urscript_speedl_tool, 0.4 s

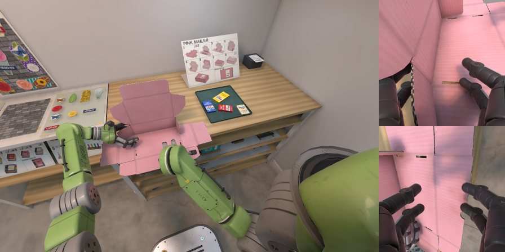R -80 602 336, -15 83 53, 24 55 -80, 61, tips 19 -38 146, 18 38 146, -18 39 147, -18 -38 147. L -284 614 463, 77 52 36, 33 17 -93, 60, tips 18 38 146, 18 -38 147, -18 -38 146, -18 38 147. Base. Head -19 50. Camera 1470, 0 76 65, 100 0 0

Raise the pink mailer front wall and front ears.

speedl(in_tool([-0.060, 0.071, 0.049, 0.10, 0.00, 0.00]), a=5) # right
rq_move(132) # right
set_thumb([0.000, 0.000, 0.000]) # right
set_index([0.000, 0.000, 0.000]) # right
set_middle([0.000, 0.000, 0.000]) # right
set_ring([0.000, 0.000, 0.000]) # right
speedl(in_tool([0.000, 0.000, 0.000, 0.00, 0.00, 0.00]), a=5) # left
rq_move(164) # left
set_thumb([0.000, 0.000, 0.000]) # left
set_index([0.000, 0.000, 0.000]) # left
set_middle([0.000, 0.000, 0.000]) # left
set_ring([0.000, 0.002, -0.001]) # left
set_base([0.000, 0.000, 0.000])
set_head([0.00, 0.00])
